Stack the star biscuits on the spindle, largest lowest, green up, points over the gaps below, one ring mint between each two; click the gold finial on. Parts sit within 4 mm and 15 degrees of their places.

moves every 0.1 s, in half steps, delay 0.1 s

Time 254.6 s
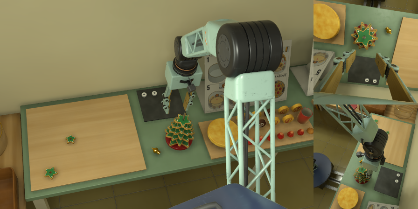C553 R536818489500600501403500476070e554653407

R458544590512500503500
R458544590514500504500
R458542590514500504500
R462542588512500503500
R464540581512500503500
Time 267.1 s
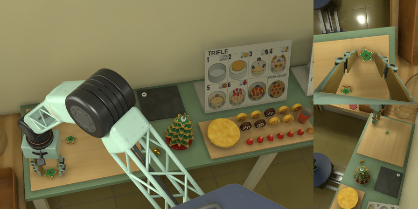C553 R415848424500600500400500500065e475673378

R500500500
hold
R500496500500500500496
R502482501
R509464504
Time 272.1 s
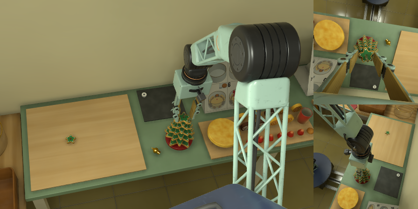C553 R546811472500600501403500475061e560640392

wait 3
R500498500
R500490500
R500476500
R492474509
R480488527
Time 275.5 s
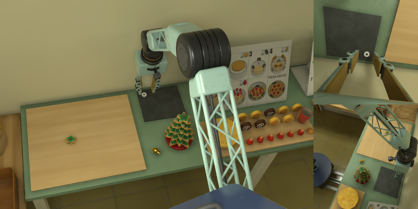C553 R507840526497599511403500476036e537682429

R492544512
R497538505
R499528502
R500514500
hold
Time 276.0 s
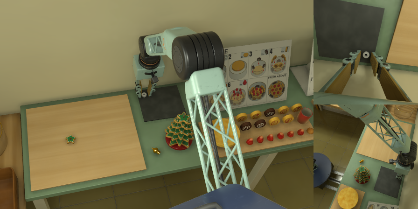C553 R506848528497599512403500476035e536687432

R500500500
hold
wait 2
R498500499
hold
hold
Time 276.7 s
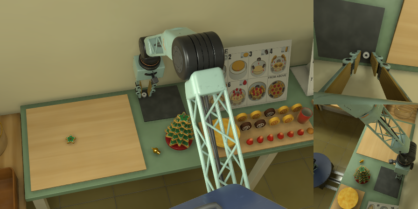C553 R506848528497599512403500476035e536687432

hold
R500502500500500500483
hold
R500500500
hold
R500496500
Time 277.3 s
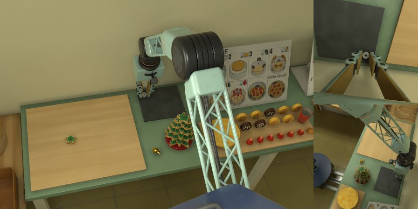C553 R506848527497599512403500476021e536687432

R501482498
R504462493500500500496
R516438475
R530422457
R541412441
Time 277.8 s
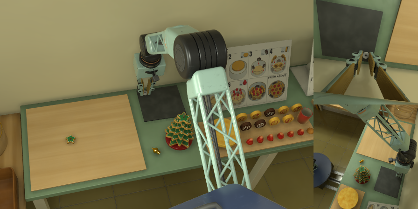C553 R508840524497599513403500476021e539677426

R544414436
R547416435
R547414435
R547416435
R545418434
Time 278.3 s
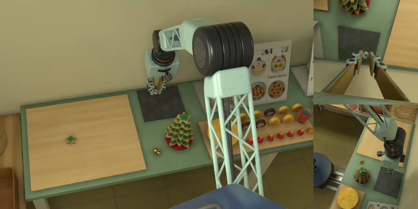C553 R520817508496599514403500476021e548655407

R548424429
R554432423
R559448417
R562464412
R564482408
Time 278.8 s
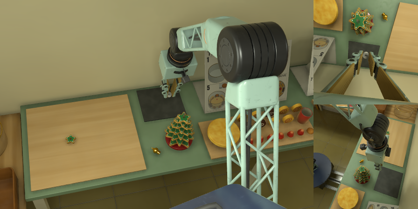C553 R533800488496599514403499476021e557638387

R562492412
R548500429
R533502452
R517502478
hold
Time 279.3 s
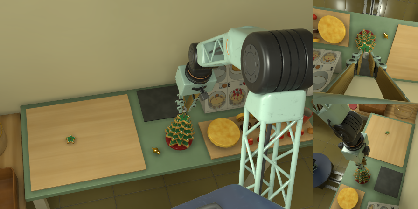C553 R545798471496599514403499476021e563631377

hold
hold
R500510500
R500520500
R501534503
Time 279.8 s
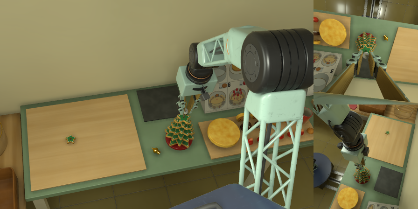C553 R545800470497599512403500476021e563632379

R500540500
R500538500
R500530500
R500516500
hold
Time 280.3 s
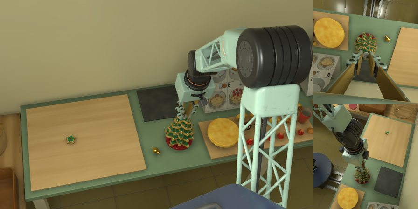C553 R545809470497599512403500476021e562635384

hold
hold
R500500500500500500535
hold
hold
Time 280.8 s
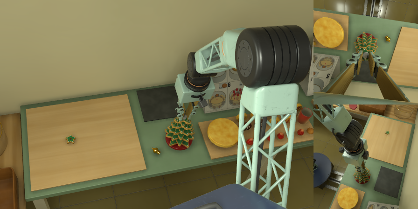C553 R545809470497599512403500476024e562635384

hold
hold
hold
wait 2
R500496500
R500480500
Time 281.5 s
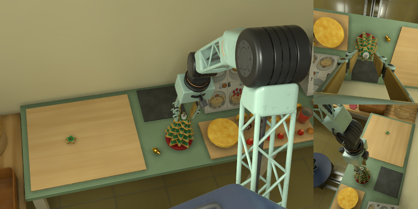C553 R545809470497599512403500476056e562635384

R498466503
R489464521
R472478539
R440500537
R409518519
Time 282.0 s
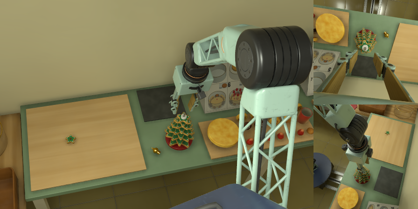C553 R539802476497599512403500476056e559635384

R390530500500498500500
R388534489500498500500
R388534485500496500500
R387534484499494502500
R388536485496494502500
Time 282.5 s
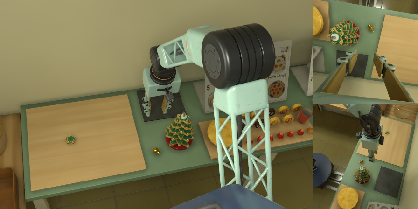C553 R511810474499599510404502473056e542642389

R389536483496494502500
R388536482496494502500
R388536482496494502500
R387536484496492502500
R388536485494492501500
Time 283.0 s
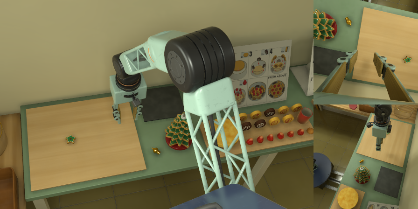C553 R482820470500600506405502468056e524651393

R389534483494494501500
R389536483496494502500
R389536483496494502500
R388536485496494502500
R388536485497494505500
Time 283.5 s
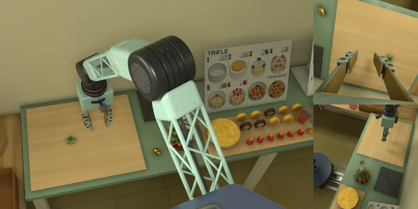C553 R453828466502600502407502463056e505663396

R394534484498496503500
R418526487498496503500
R443518492
R475510498
hold
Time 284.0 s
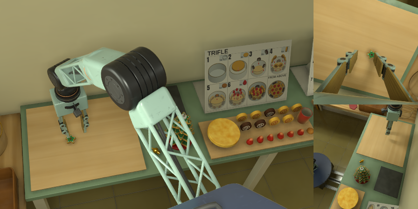C553 R435835463502600500408501461056e493673397

R502500501
hold
R497500501
R491508499
R482518498
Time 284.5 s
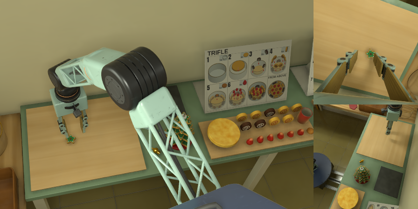C553 R434835463500600500408500461056e493673397

R477530499
R477538499
R484544499
R489544498
R496536500
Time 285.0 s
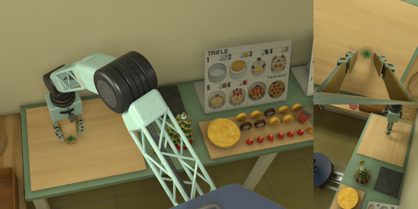C553 R429845463501600499408500461056e488680399

R498526499
R500512500
hold
hold
hold
R500500500500500500484
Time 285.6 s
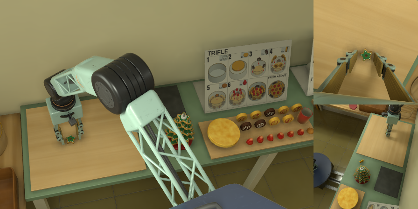C553 R429848463500600500408500461056e487682400

hold
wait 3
R500500500500500500496
hold
hold
R503490499
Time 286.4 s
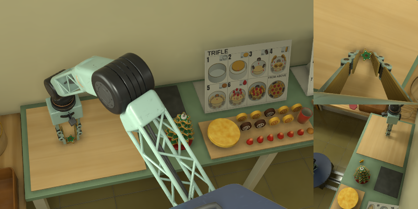C553 R429848463500600500408500461042e487682400

R504472500
R523454501
R554446504
R584444507500496500500
R600444508497492501500
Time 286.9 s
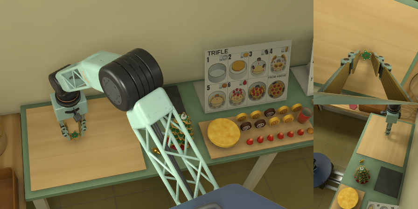C553 R439838464499600501409500460042e495672398

R605446506498490499500
R607448508498488496500
R607448508498484496500
R606448509498482496500
R606446509498482496500
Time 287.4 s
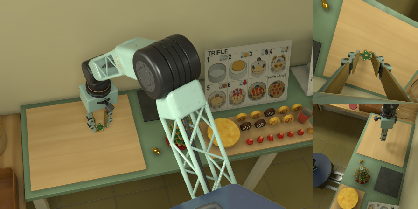C553 R466824466498600501414498449042e515656395

R606446509499482494500
R609448509499482494500
R607448508499482494500
R607448508498482496500
R607448508498482496500
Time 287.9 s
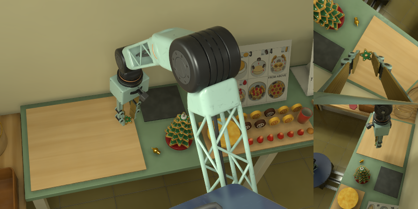C553 R494810467498600501424499435042e534645389

R608452510498482496500
R611456510498484496500
R613464509499486494500
R615472510500488496500
R616484509500490496500
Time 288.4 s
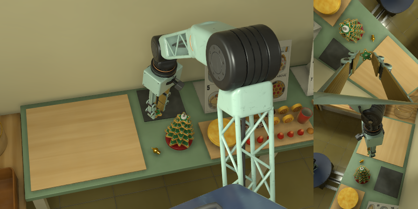C553 R522799469498600501433499425042e551637384

R618494510
R602500509498496496500
R577502507
R544502505
hold
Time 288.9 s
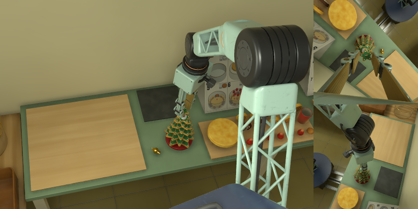C553 R545799471498600500436498423042e562636384

hold
hold
R500500500
R500502500
R500508500
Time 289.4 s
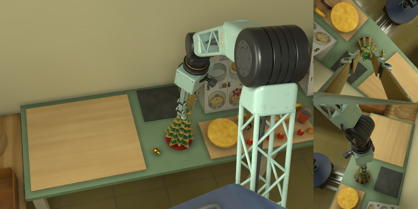C553 R545799471500600500436500423042e561636384

R499516502
R499526502
R499532502
R499530502
R500524500
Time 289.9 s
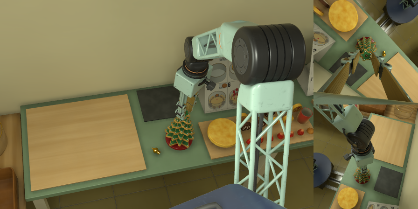C553 R545805471500600499436499423042e561638389

R500512500503500499500
hold
hold
hold
R500502500500500500510
R500502500500500500509
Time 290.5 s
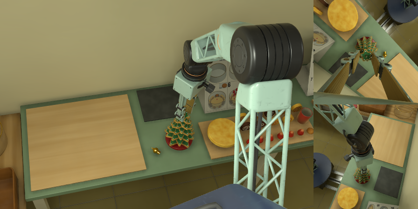C553 R545807471500600500436500423042e560639389

hold
hold
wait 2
R500498500
hold
R500488500
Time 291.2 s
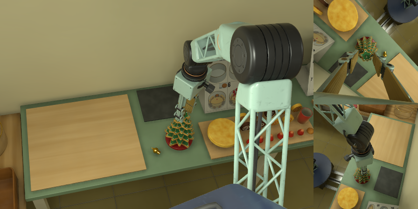C553 R545807471500600500436500423051e560639389

R499472502
R488464511
R467470529
R457484537498506499500
R463492531500516500500
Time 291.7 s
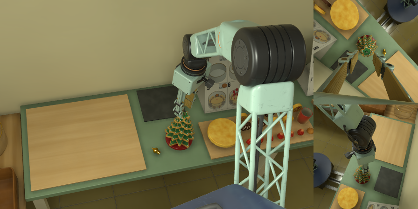C553 R541800475500600501436501423051e558638388

R474496521502528501500
R477500516502536501500
R477502516502540501500
R478504512503540499500
R478506507503540499500
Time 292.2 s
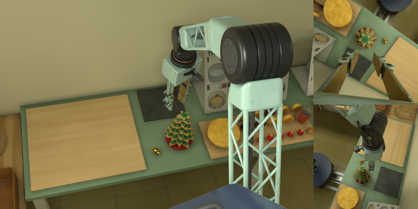C553 R534800480501600501417501445051e555641391

R477508506503538499500
R479512503503540499500
R481514497503540499500
R483518494502540501500
R487520491502538501500
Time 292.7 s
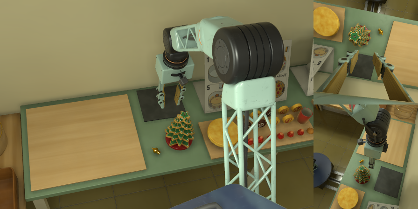C553 R529803481502600502402503478051e551642392

R489520488501538498500
R492520483501540498500
R494518484501540498500
R495518485502540501500
R494518484502540501500
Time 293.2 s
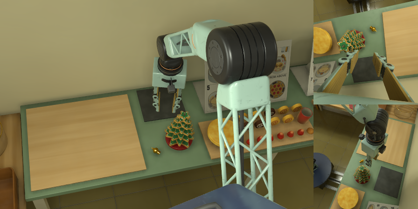C553 R527808477504600502401504514051e549643393

R495520482501540498500
R495518482501540498500
R494518484501538498500
R495518482500538500500
R494520484500540500500
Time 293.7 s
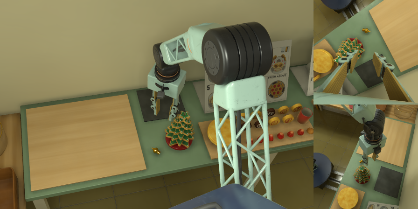C553 R525812473506600502413504548051e546644393

R494520484503540499500
R494518484503540499500
R495518482501540498500
R496518483500540500500
R494520484500538500500
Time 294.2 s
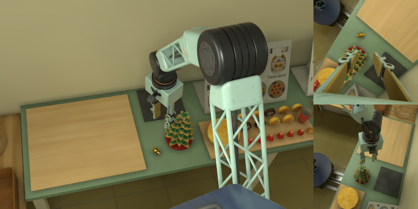C553 R524818469507600501436504577051e544645394

R494518484501538498500
R494520484501540498500
R495520482501540498500
R495520482502540501500
R494518484502538501500
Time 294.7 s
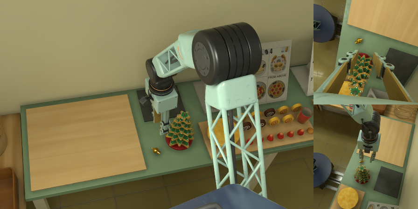C553 R522822465508600500464503593051e542646395

R495516485500540500500
R494518484501540498500
R494520484501540498500
R495520482501538498500
R495520482500538500500
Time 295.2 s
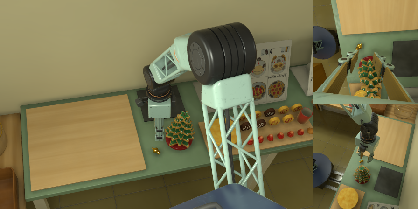C553 R520827460508600498503502600051e539648397

R494520484502540501500
R494518484502540501500
R494518484501540498500
R495518482501538498500
R495516485500536500500
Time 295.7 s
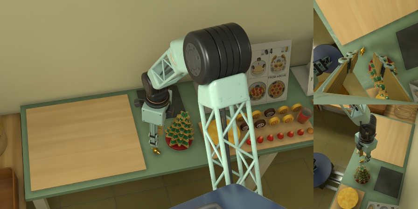C553 R519833456508600496539500592051e537650398

R498512489500526500500
R498506496500514500500
hold
hold
hold
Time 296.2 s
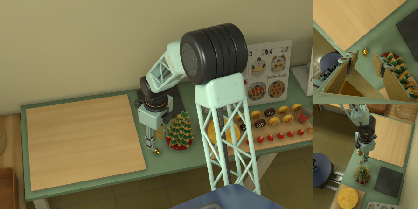C553 R518835454508600496553500585051e536651399

R501518498500498500485
R505536496
R505558496
R506564494
R505556496
